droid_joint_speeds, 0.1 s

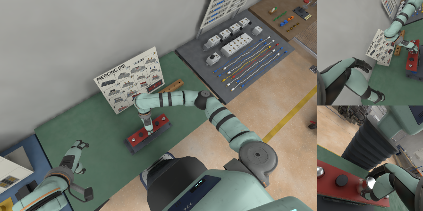R joints 63 28 -69 76 140 -108 -67, 382 -55 1006, 0 -1 -100, -92 40 0, 26, tips 12 19 105, 20 58 105, 5 58 105. L joints 73 92 -50 131 114 -76 54, 381 225 1290, 0 0 -100, -87 50 0, 66, tips 12 0 104, 20 -79 105, 5 -79 105. Torso joints 417. Base. Camera 244 64 1844, 24 -27 -93, -60 -80 8

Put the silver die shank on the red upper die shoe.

[-0.33, 0.42, 0.21, 0.62, -0.69, 1.14, 0.91, 0.86, 0.000, 0.000, 0.000, 0.000, 0.000, 0.000, 0.000, 0.000, 0.000, 0.00, 0.00, 0.00, 0.00, 0.00, 0.00, -0.01, 0.19, 0.000, 0.000, 0.000, 0.000, 0.000, 0.000, 0.000, 0.000, 0.000, 0.000, 0.000, 0.000, 0.00]
